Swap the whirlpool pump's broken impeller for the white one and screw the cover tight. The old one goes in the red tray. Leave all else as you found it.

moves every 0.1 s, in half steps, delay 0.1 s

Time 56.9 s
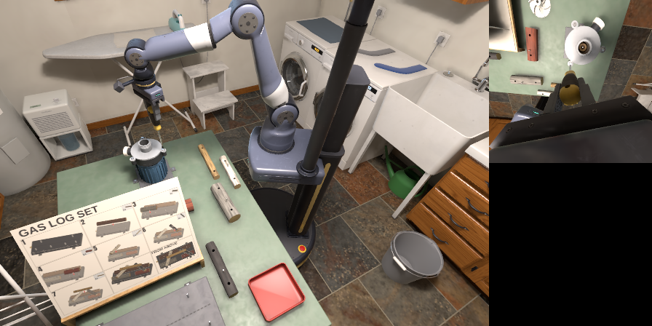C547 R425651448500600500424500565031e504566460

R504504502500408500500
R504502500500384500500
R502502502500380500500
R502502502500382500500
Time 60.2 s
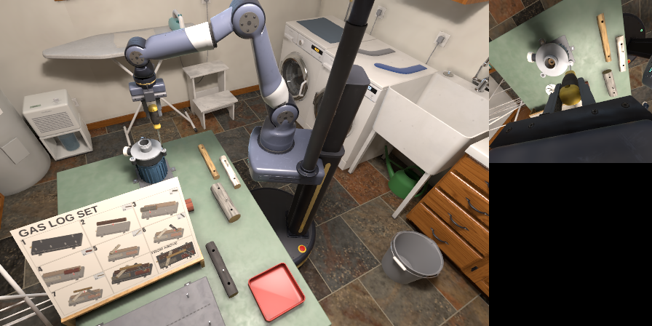C547 R425649448500600500597500525031e505566460

R502500502500620498500
R502498502500618500500
R504498500500618500500
R504498500500618500500
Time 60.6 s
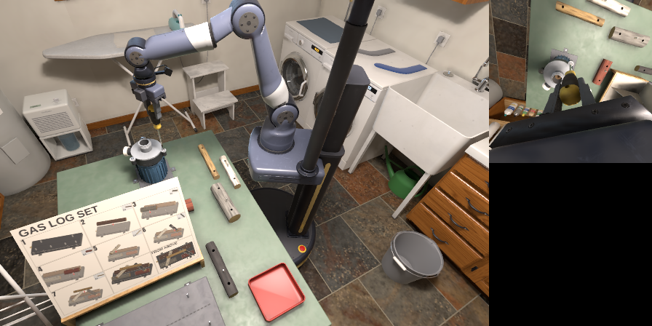C547 R425649448500600500580500439031e505566460

R502498500500620498500
R502498500498618500500
R502498502500620500500
R502498502500620500500
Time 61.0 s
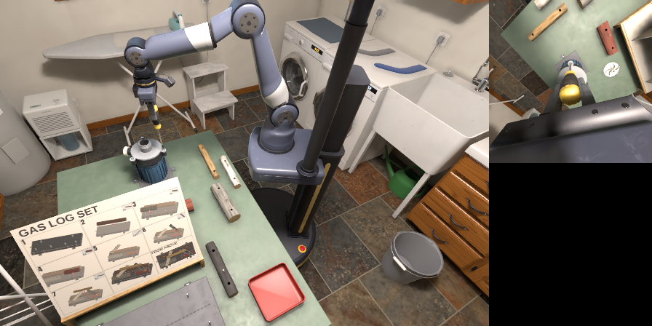C547 R425649448500600500504500400031e505566460

R500500500500620500500
R500498500500618500500
R502498500498620500500
R502498502498620500500
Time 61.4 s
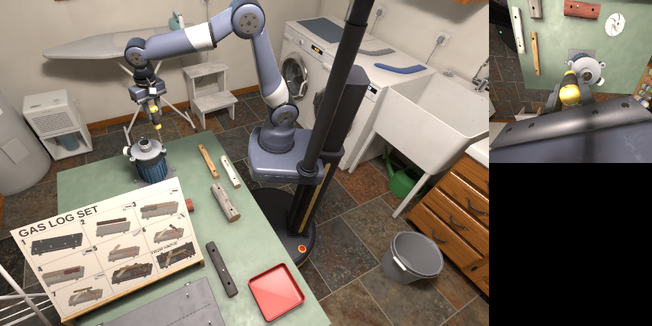C547 R425649448500600501424501435031e504566460

R500498502500622500500
R500498502500620500500
R500498502500618500500
R502500502500610500500
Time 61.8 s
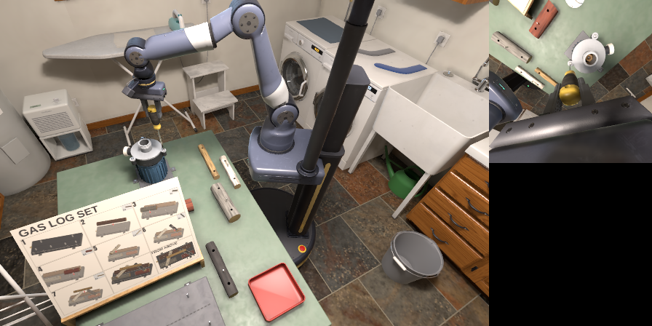C547 R425649448500600500402500519031e504566460

R502508502500568500500
R502516502500516500500
R502512502500456500500
R502504500500408500500
